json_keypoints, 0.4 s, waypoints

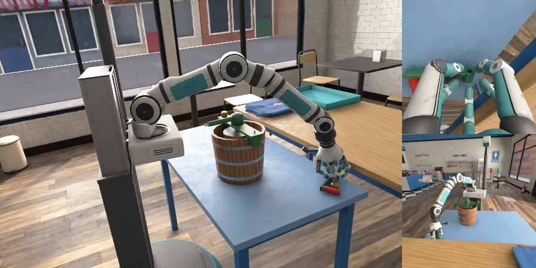R 769 -178 753, 28 0 -96, 93 -27 27, 44, tips 0 -30 146, 29 -9 146, 17 24 147, -18 24 146, -28 -9 147. Base. Camera 38 -1109 1412, 18 91 -37, 97 -23 -10
{"arm": {"points": [735.3, -178.2, 868.6, 739.0, -169.3, 744.9, 798.1, -186.2, 761.8], "thumb": [0.0, -29.7, 146.2], "index": [28.7, -9.3, 146.3], "middle": [17.4, 24.2, 146.5], "ring": [-17.6, 24.4, 146.3], "little": [-28.2, -9.3, 146.5]}, "base": [0.0, 0.0, 0.000]}

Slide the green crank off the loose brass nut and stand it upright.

{"arm": {"points": [737.9, -177.7, 858.6, 751.3, -171.5, 737.5, 791.5, -183.0, 749.2], "thumb": [0.0, -18.5, 146.2], "index": [17.9, -6.1, 146.4], "middle": [10.8, 14.3, 146.6], "ring": [-10.9, 14.5, 146.4], "little": [-17.0, -5.5, 146.5]}, "base": [0.0, -0.1, 0.000]}
